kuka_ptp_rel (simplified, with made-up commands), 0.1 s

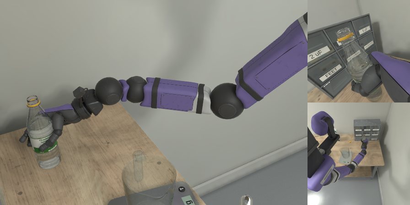R joints 13 33 69 -31 -36 76, 743 -5 144, 48 70 -53, 83 -56 0, 43, tips 15 23 120, 21 89 123, 4 73 123, -13 79 119, -27 82 106. Torso joints 382. Base. Camera 480 723 739, -5 -83 -56, -100 8 -2

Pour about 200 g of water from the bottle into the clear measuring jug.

GRIP(28.5)
